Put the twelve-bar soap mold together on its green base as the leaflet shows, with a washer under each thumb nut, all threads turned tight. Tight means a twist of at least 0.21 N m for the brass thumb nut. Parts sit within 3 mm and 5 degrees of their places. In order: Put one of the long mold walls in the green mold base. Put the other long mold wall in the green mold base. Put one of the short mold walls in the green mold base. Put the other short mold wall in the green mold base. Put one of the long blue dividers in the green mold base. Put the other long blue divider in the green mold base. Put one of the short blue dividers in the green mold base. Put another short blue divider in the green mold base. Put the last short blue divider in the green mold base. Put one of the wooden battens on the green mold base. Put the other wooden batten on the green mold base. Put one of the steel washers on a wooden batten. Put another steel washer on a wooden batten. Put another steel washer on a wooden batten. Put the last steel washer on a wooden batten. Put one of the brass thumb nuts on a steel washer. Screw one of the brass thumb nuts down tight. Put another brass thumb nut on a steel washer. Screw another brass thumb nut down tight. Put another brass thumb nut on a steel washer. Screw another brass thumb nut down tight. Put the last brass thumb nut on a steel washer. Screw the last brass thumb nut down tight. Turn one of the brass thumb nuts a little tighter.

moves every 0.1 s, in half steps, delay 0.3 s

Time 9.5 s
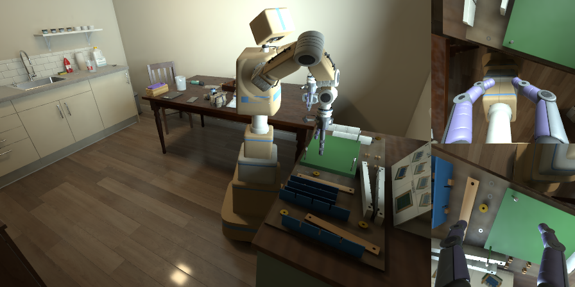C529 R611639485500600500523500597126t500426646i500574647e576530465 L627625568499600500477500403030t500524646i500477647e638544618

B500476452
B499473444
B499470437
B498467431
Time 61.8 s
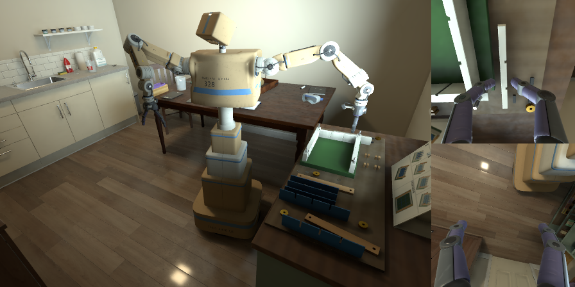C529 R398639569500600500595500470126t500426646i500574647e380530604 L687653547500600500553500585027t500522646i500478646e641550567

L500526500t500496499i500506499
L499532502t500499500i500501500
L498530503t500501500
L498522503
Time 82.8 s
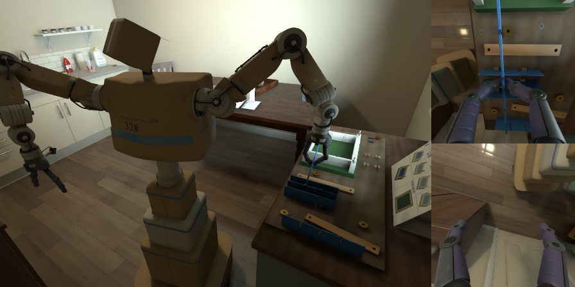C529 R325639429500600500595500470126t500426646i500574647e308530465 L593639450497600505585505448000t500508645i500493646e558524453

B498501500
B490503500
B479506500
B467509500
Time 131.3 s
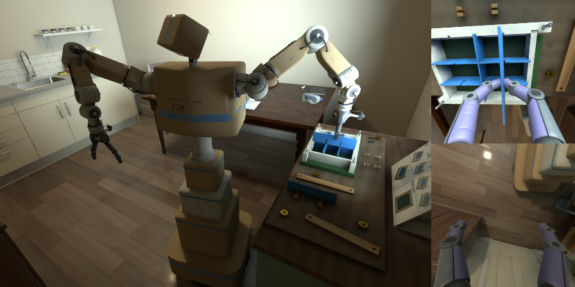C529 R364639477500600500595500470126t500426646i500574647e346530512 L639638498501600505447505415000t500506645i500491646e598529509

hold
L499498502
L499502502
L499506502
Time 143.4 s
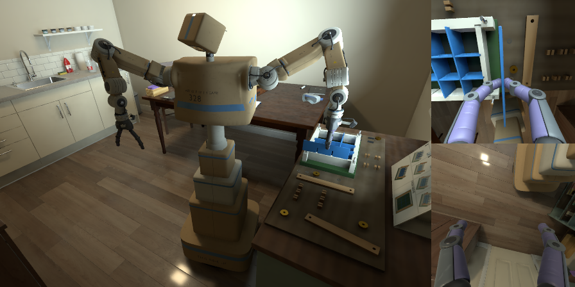C529 R381639506500600500595500470126t500426646i500574647e364530542 L621633478501600501447501415000t500507645i500493646e618529525

L559508581503500499500
L559508581503500499500e495506535
L559508581
L557508583503500499500
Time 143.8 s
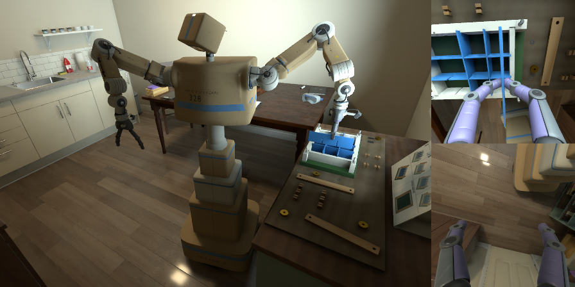C529 R381639506500600500595500470126t500426646i500574647e364530542 L633633495500600502447502415000t500507645i500493646e616527534

L557508583504500498500
L555508579
L549508567
L536506551
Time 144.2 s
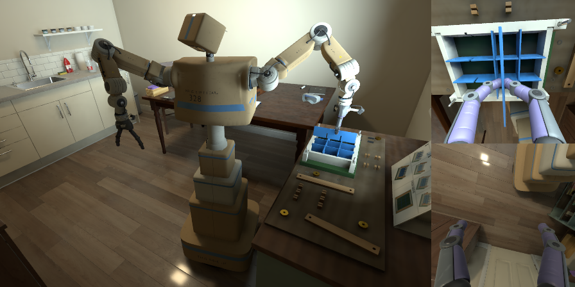C529 R381639506500600500595500470126t500426646i500574647e364530542 L646635512500600504446503416000t500507645i500493646e615529540

L519502530501500498500
hold
hold
hold
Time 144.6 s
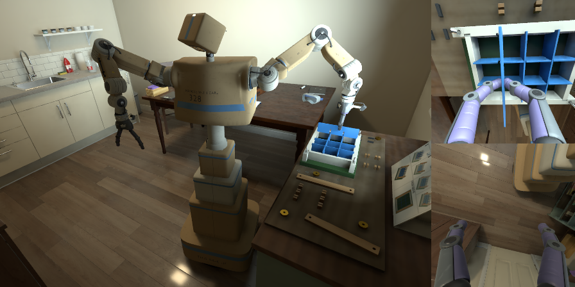C529 R381639506500600500595500470126t500426646i500574647e364530542 L655637525501600504446504416000t500507645i500493646e616531542

hold
L502506504497500501500
L502514504495500504500
L501510503
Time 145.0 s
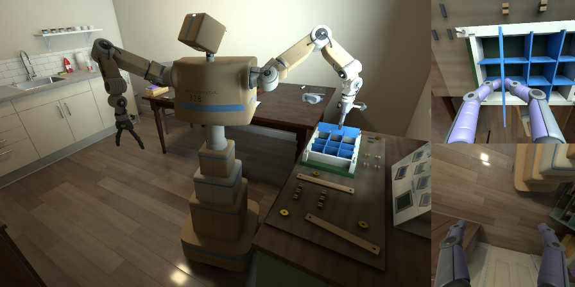C529 R381639506500600500595500470126t500426646i500574647e364530542 L656637525501600505447505416000t500507645i500493646e616531542

L501502503497500501500
hold
hold
L496500502
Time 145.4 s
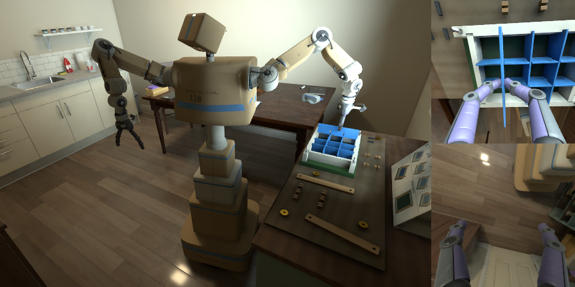C529 R381639506500600500595500470126t500426646i500574647e364530542 L656640525499600503447502416000t500507645i500493646e617533543

L498502503
L498506503
L499508502
hold
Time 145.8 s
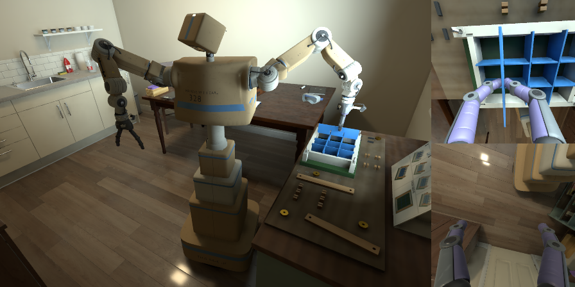C529 R381639506500600500595500470126t500426646i500574647e364530542 L656640525500600502447501415000t500507645i500493646e617533543

hold
hold
L499508504
L499520504
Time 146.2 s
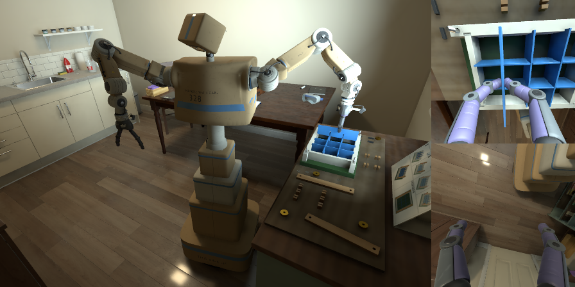C529 R381639506500600500595500470126t500426646i500574647e364530542 L656642525500600502447501415000t500507645i500493646e618534543

L499516502
hold
hold
hold
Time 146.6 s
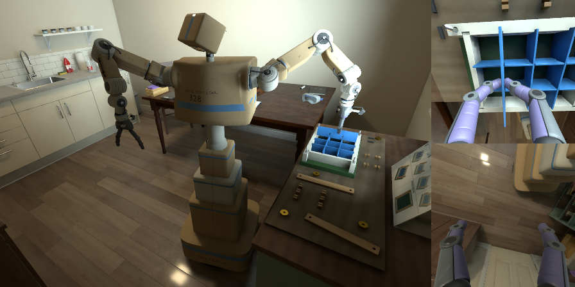C529 R381639506500600500595500470126t500426646i500574647e364530542 L656645525500600502447501415000t500507645i500493646e619536543

L499510502
L499522502
L499518502
hold
L499498502
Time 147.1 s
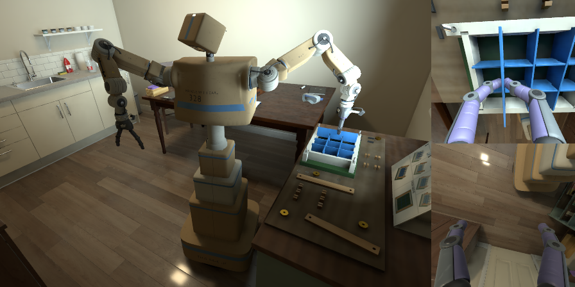C529 R381639506500600500595500470126t500426646i500574647e364530542 L656647525500600502446501416000t500507645i500493646e620538543

hold
L499500502e502508504
L501516503
L501532503
L499528502
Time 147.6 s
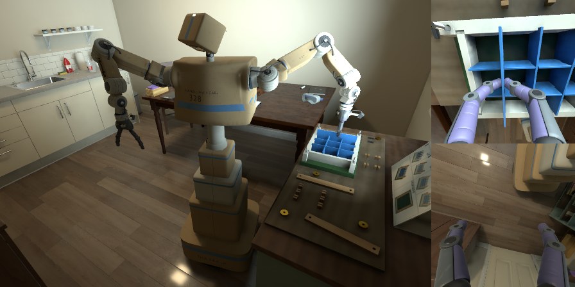C529 R381639506500600500595500470126t500426646i500574647e364530542 L656649525500600502447501415000t500507645i500493646e620539543

L499518502
L499506502
hold
hold
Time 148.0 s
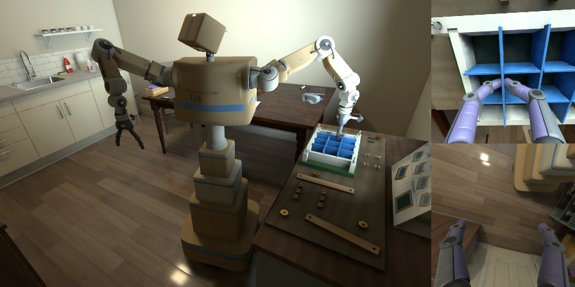C529 R381639506500600500595500470126t500426646i500574647e364530542 L656654525499600502447501415000t500507645i500493646e622543543

hold
Lt500493497i500511495
Lt500501500i500501500
Lt500502500i500498500
Lt500504500i500496500
Lt500507500i500493500
Lt500508500i500493500
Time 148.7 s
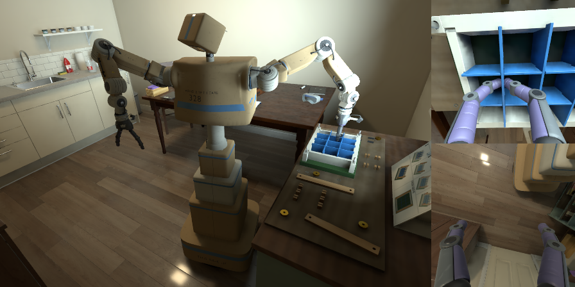C529 R381639506500600500595500470126t500426646i500574647e364530542 L656655525500600502447502415001t500509645i500492646e622543543

Lt500505501
hold
Li500499501
hold
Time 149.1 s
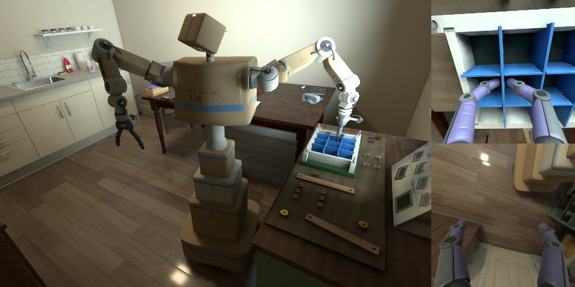C529 R381639506500600500595500470126t500426646i500574647e364530542 L656655525500600502447501415015t500517645i500485646e622543543

hold
L499496502
L499486502
L499468502
L499456502
L498458503
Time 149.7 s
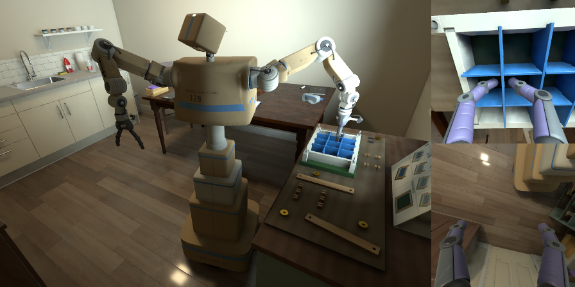C529 R381639506500600500595500470126t500426646i500574647e364530542 L656654525500600502447501415018t500518646i500483647e622543543

L489458488
L473454462
L458462437e491474492
L450486427
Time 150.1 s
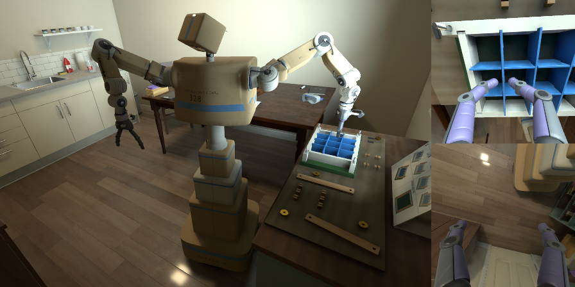C529 R381639506500600500595500470126t500426646i500574647e364530542 L655646524500600502447502415018t500518646i500483647e619537543

L448506423
L446518420
L446520420497500501500
L448520423
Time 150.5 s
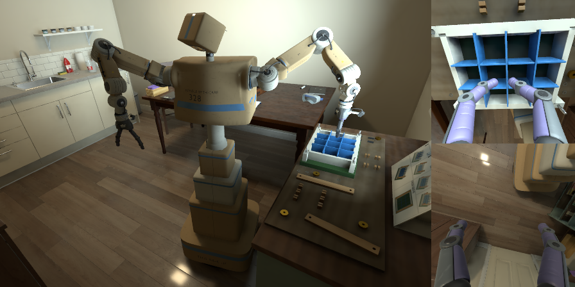C529 R381639506500600500595500470126t500426646i500574647e364530541 L645642510500600502447502416018t500518646i500483647e619534539

L454526432
L467538456
L483534479
L493516493
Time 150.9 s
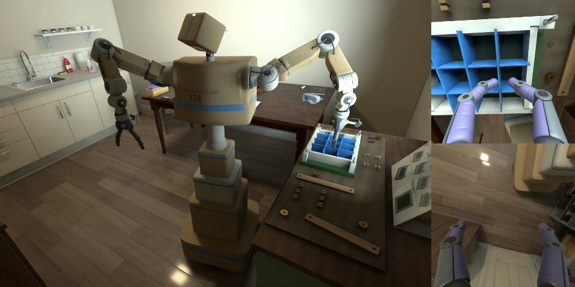C529 R381639506500600500595500470126t500426646i500574647e364530541 L635647493500600501447501415018t500518646i500483647e623538530

hold
hold
hold
Lt500504502i500497501
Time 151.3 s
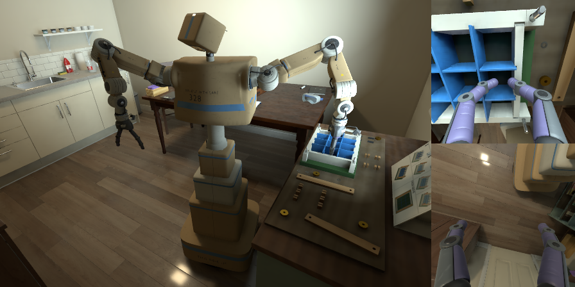C529 R381639506500600500595500470126t500426646i500574647e364530542 L632652490500600501447501415017t500516646i500483647e624541526

Lt500517505i500483504
Lt500535505i500463504
Lt500549501i500452499
Lt500554499i500454497
L498506499t500554498i500454496
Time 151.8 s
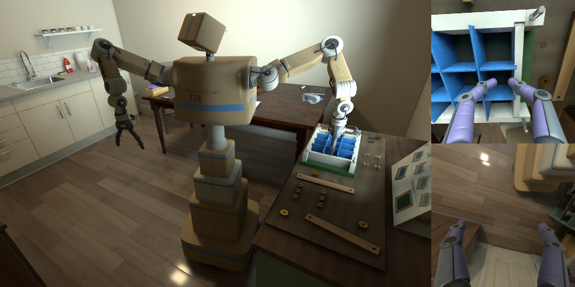C529 R381639506500600500595500470126t500426646i500574647e364530541 L633652490500600501447501415028t500519648i500475650e624541527

Lt500557495i500449493
Lt500536490i500450487
Lt500508497i500450483
L511500520t500489501i500477491
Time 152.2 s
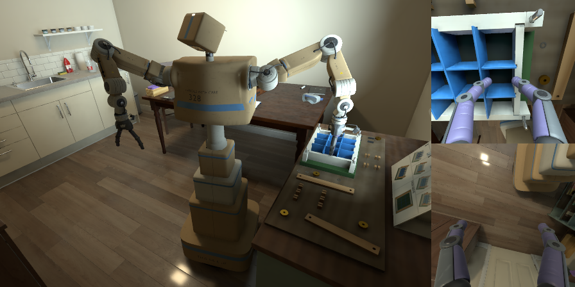C529 R381639506500600500595500470126t500426646i500574647e364530541 L631651489500600500446500416085t500562651i500460654e624541526

L509490516t500483502i500486493
L503480507t500484500i500488493e498496506
L493472493501500498500t500486500i500495496
L485474480t500489500i500503497
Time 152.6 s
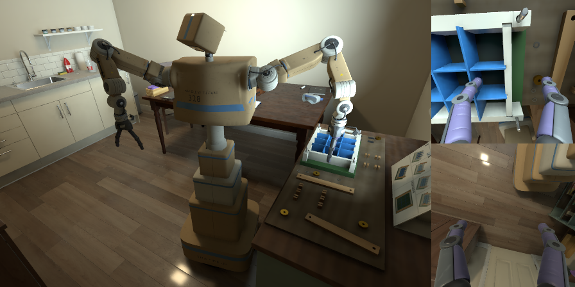C529 R381639506500600500595500469126t500426646i500574647e364530542 L631651488499600500446500416100t500571646i500455652e624541526

L476484467t500490500i500509498
L473494462t500490500i500511492
L473500462t500491498i500512486
L474502463t500493496i500511486
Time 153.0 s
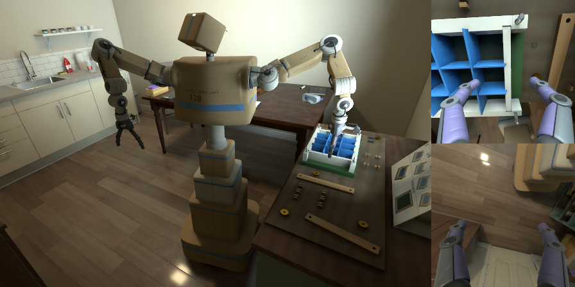C529 R381639506500600500595500470126t500426646i500574647e364530541 L629647485500600501446501416083t500553646i500453647e624540525

L476502464t500494493i500503494
L474502463t500492490i500502497
L474504463t500490490i500499500
L473504462497500501500t500492499i500505498
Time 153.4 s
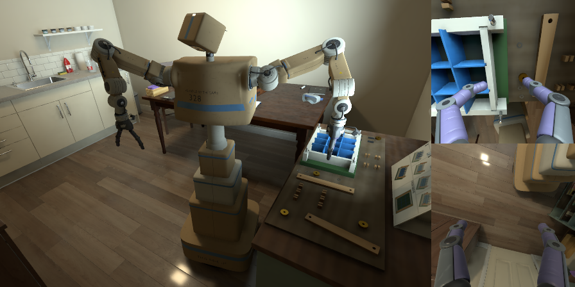C529 R381639506500600500595500470126t500426646i500574647e364530542 L623647477500600501446501416057t500542643i500468633e625544518

L473504465t500502501i500501499
L475506466t500501496
L478514468t500499494
L479522471t500498499i500503499
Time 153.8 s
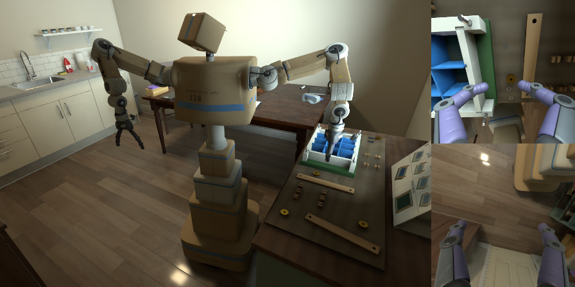C529 R381639506500600500595500470126t500426646i500574647e364530542 L618649468500600500446500416045t500531636i500470631e626549512

L481528475t500496501i500509497
L482532476t500499499i500499500
L481532475498502499500
L484528477t500501498
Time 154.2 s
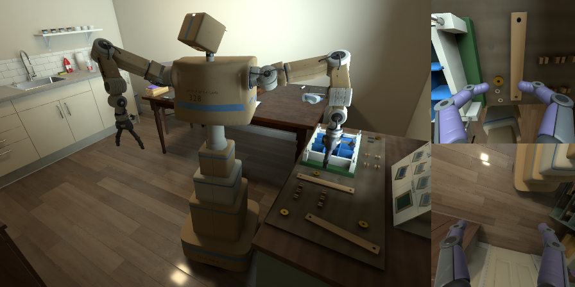C529 R381639506500600500595500470126t500426646i500574647e364530542 L613653461500600500446500416044t500532632i500471630e626556505

L485524483
L489516488
L493506495
hold
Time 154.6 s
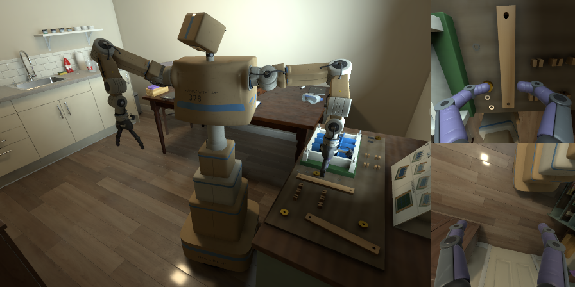C529 R381639506500600500595500470126t500426646i500574647e364530542 L610660456500600500446500416044t500531630i500470630e625563499

hold
hold
L501510503
L501524503
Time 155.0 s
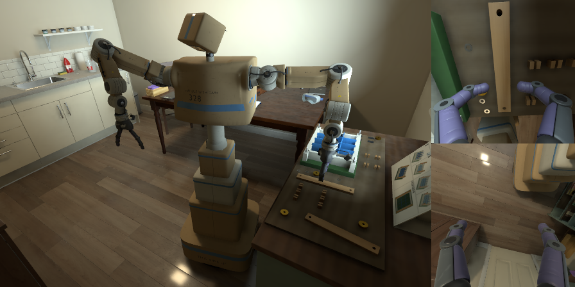C529 R381639506500600500595500470126t500426646i500574647e364530542 L609662455500600500446500416045t500531630i500469631e625564498

L501528503
L501526503
L501526503
L499526502
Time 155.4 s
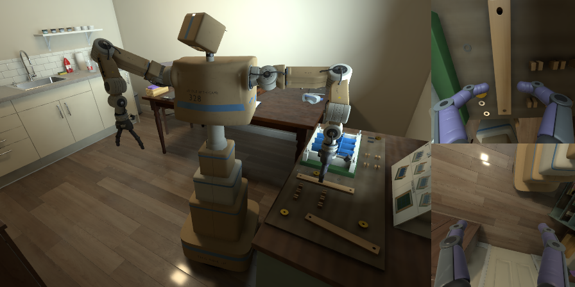C529 R381639506500600500595500470126t500426646i500574647e364530542 L609665455500600500446500416045t500531630i500469631e625566497

L499522502
L498516503
L499506502
hold
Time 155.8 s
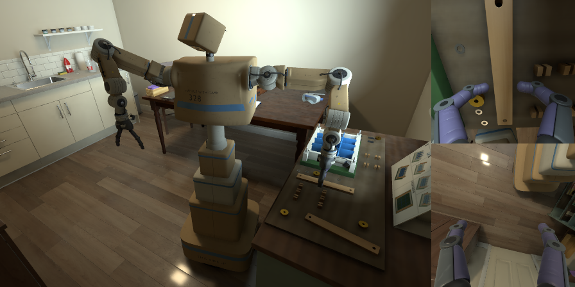C529 R381639506500600500595500470126t500426646i500574647e364530542 L609671455500600500446500416045t500531630i500469631e624569495

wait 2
Lt500493500i500505500
hold
Lt500494500i500505500
Li500505500
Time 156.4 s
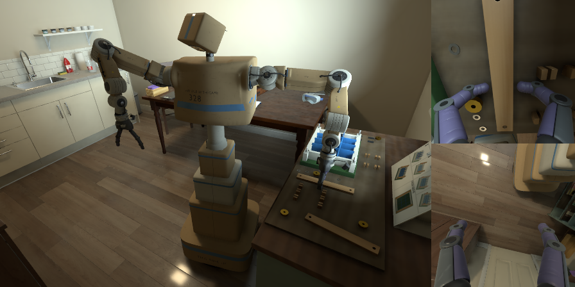C529 R381639506500600500595500470126t500426646i500574647e364530542 L609673455500600500446500416044t500531630i500469631e624570495

Lt500498500i500505500
Lt500503500i500501500
Lt500498498i500508497
Lt500492496i500515493
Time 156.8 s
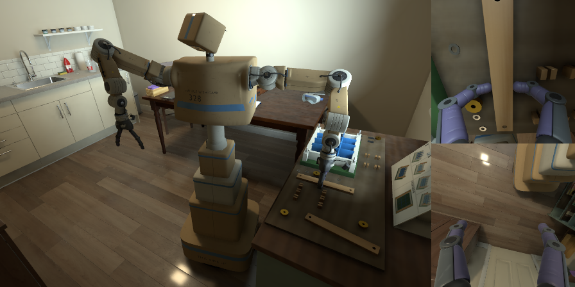C529 R381639506500600500595500470126t500426646i500574647e364530542 L609673455500600500446500416031t500524630i500476631e624570495

Lt500488494i500519490
Li500517491
L499486504t500487494i500519491
L499464504
L504440512
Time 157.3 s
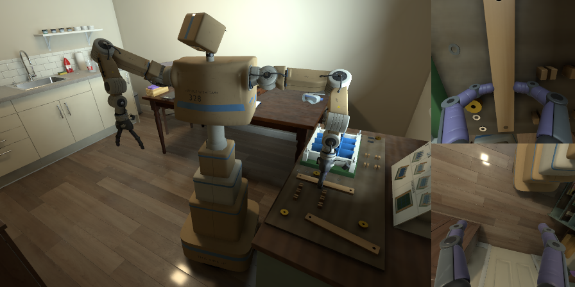C529 R381639506500600500595500470126t500426646i500574647e364530542 L609673455500600500446500416028t500524629i500479629e624570495

L511426530
L518420541500498500500
L521420548e506436555
L522420549
